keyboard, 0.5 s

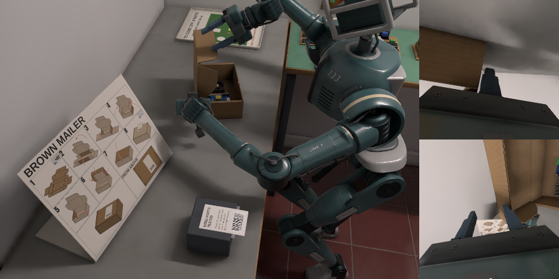R 9 672 1176, -87 49 -6, 49 87 3, 58. L -52 895 1134, -7 53 85, -100 -1 -8, 0. Base. Camera 946, 1 69 73, 100 -1 0

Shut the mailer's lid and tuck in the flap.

R> d8 f60 i3 l35 x15
